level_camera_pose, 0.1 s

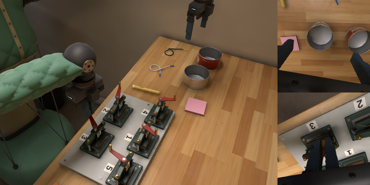R -149 611 552, 0 100 0, 62 0 79, 7. L 235 497 885, 0 100 0, 62 0 79, 110. Camera 744, 1 69 73, 100 -2 0
R463653388500600500562500579007 L559624471500600500562500579110

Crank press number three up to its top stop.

R457653380500600500562500579000
